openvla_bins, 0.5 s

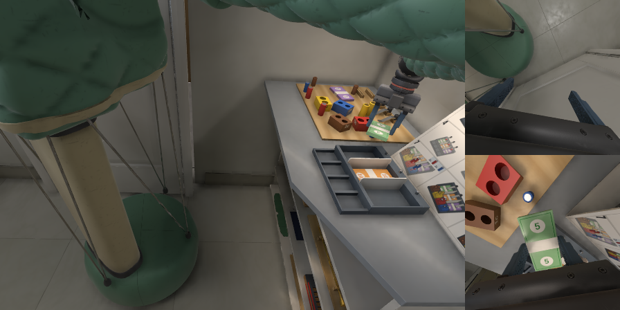R 473 -90 806, -16 82 54, 82 42 -39, 59. L -668 -140 1083, -7 75 65, -77 -46 44, 110. Base. Camera 1306, 7 -75 -65

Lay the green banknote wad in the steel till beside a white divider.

114 142 114 120 179 178 114 128 128 128 128 128 128 255 128 128 128
